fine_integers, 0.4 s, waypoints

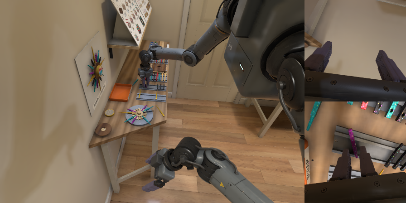R 429 -513 35, -4 7 -100, -89 -47 0, 22. L 330 210 156, 56 0 -83, 0 100 0, 94. Base. Camera 305 520 794, 5 -74 -67, -100 -9 3
42862,-51284,3468,-26558,16043,1053,2180,32995,21047,15602,-2,25449,46,9400,0,0,0

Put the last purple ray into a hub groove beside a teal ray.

42818,-51243,2611,-26565,16042,1043,2180,33017,21014,15607,-2,25445,38,9400,-13,-15,0
